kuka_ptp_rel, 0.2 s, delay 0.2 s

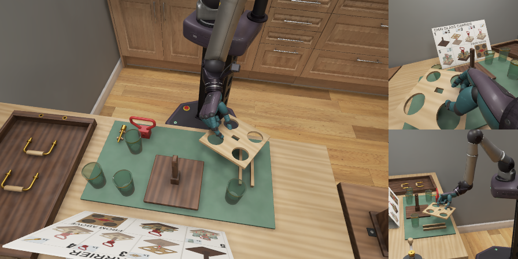R joints -38 49 -12 128 -5 -59 66, 473 262 106, 22 70 -68, 97 -19 12, 21, tips 15 21 124, 15 70 125, 7 44 65, -10 41 58, -22 41 53. Torso joints 726. Camera 955 375 734, -55 -26 -79, -48 88 5

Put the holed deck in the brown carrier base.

PTP_REL {A1 -2.51, A2 -3.29, A3 0.97, A4 0.20, A5 12.32, A6 4.27, A7 -2.28}
GRIP(5.8)
SET_middle({middle_x 0.0, middle_y 1.0, middle_z -0.6})
SET_ring({ring_x 0.1, ring_y 1.0, ring_z -1.2})
SET_little({little_x -0.3, little_y 0.9, little_z -0.6})
